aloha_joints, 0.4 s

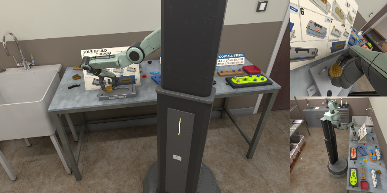R joints -98 46 34 -29 -104 127, 100 596 65, 0 -1 -100, 86 -51 0, 49, tips 19 19 149, 31 90 150, 8 85 150, -13 52 68. Torso joints 744. Base. Camera -915 -175 825, 74 36 -57, 41 -91 -4
[-1.719, 0.811, 0.595, -0.503, -1.823, 2.224, 0.43, 0.019, 0.019, 0.149, 0.031, 0.090, 0.150, 0.008, 0.085, 0.150, -0.013, 0.052, 0.068, 0.744, 0.000, 0.000, 0.000]

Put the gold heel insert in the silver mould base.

[-1.719, 0.847, 0.487, -0.491, -1.767, 2.263, 0.30, 0.023, 0.052, 0.141, 0.029, 0.075, 0.147, 0.007, 0.069, 0.145, -0.013, 0.052, 0.068, 0.744, 0.000, 0.000, 0.000]
